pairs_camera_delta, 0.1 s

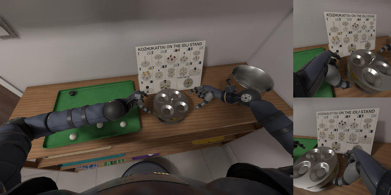R 253 8 624, -64 50 59, -11 -81 57, 55, tips 15 -1 124, 15 95 125, 6 44 74, -9 40 65, -21 39 59. L 4 29 609, 64 38 67, 11 81 -57, 56, tips 15 1 124, 15 -95 125, 7 -43 74, -10 -40 66, -21 -39 59. Base. Head -3 55. Camera 641, 0 -57 -82

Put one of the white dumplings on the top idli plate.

R: position x=+1 y=-2 z=-2 grip=+1 thumb thumb_x=+0 thumb_y=+0 thumb_z=+0 index index_x=+0 index_y=+0 index_z=+0 middle middle_x=+0 middle_y=+0 middle_z=+0 ring ring_x=+0 ring_y=+0 ring_z=+0 little little_x=+0 little_y=+0 little_z=+0 | L: position x=-1 y=-1 z=-2 grip=-1 thumb thumb_x=+0 thumb_y=-1 thumb_z=+0 index index_x=+0 index_y=+0 index_z=+0 middle middle_x=+0 middle_y=+0 middle_z=+0 ring ring_x=+0 ring_y=+0 ring_z=+0 little little_x=+0 little_y=+0 little_z=-1 | base forward=+0 left=+0 turn_left=+0.0
